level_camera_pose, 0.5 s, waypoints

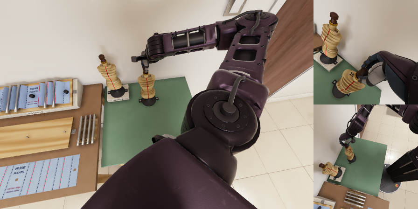R -56 444 450, -12 99 -3, -25 0 97, 20, tips 13 23 104, 20 55 105, 5 56 105, -8 35 48, -18 34 44. Base. Head -49 61. Camera 737, 0 87 49, 100 0 0
R486611363488599497475500597020t500500500i500500500m500500500r500500500l500500500 B500500500 E500500

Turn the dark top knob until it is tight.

R486611363483598502511500599005t502515495i499494498m500494498 E501500
